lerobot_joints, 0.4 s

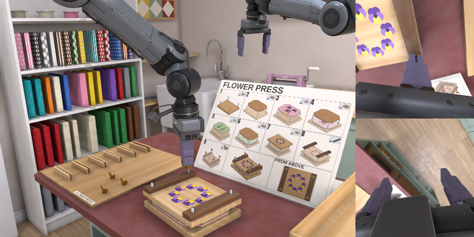R joints 43 -6 -12 68 0 -102 14, 662 -126 1200, 16 -3 -99, -2 -100 3, 94. L joints 54 56 -109 112 -47 -34 44, 264 271 955, 0 -1 -100, 100 -2 0, 2. Torso joints 772. Base. Camera -509 491 1286, 94 -24 -26, -26 -96 -4
{"right_j1.pos": 42.6, "right_j2.pos": -6.0, "right_j3.pos": -12.3, "right_j4.pos": 67.8, "right_j5.pos": 0.3, "right_j6.pos": -102.0, "right_j7.pos": 14.1, "right_grip.pos": 100, "left_j1.pos": 54.5, "left_j2.pos": 56.1, "left_j3.pos": -109.3, "left_j4.pos": 111.7, "left_j5.pos": -47.3, "left_j6.pos": -34.5, "left_j7.pos": 44.3, "left_grip.pos": 2, "t1.pos": 771.9, "forward.pos": 0.0, "left.pos": 0.0, "turn_left.pos": 0.0}

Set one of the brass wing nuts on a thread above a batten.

{"right_j1.pos": 42.6, "right_j2.pos": -6.0, "right_j3.pos": -12.3, "right_j4.pos": 67.8, "right_j5.pos": 0.3, "right_j6.pos": -102.0, "right_j7.pos": 14.1, "right_grip.pos": 100, "left_j1.pos": 54.1, "left_j2.pos": 55.4, "left_j3.pos": -109.3, "left_j4.pos": 110.6, "left_j5.pos": -47.4, "left_j6.pos": -34.1, "left_j7.pos": 44.2, "left_grip.pos": 0, "t1.pos": 771.9, "forward.pos": -0.1, "left.pos": -0.1, "turn_left.pos": 0.0}
